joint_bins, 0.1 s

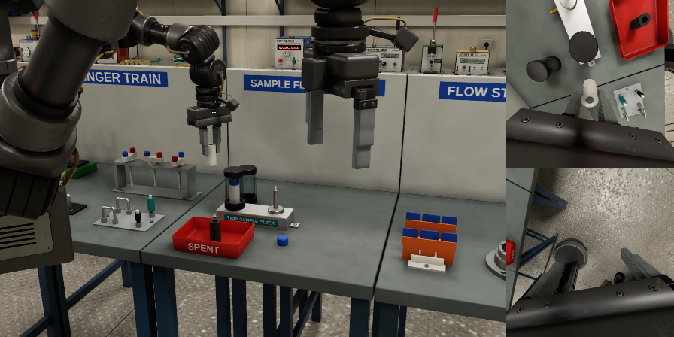R joints -22 147 30 90 -83 51 120, 466 -426 400, 0 0 -100, 0 -100 0, 110. L joints 124 40 -124 103 -74 22 75, 518 341 189, 0 0 -100, -96 -28 0, 26. Torso joints 755. Base. Camera 126 -1021 591, 33 89 -31, 93 -36 -2

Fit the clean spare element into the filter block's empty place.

128 128 128 128 128 128 129 255 124 114 128 110 129 135 125 53 128 128 128 128
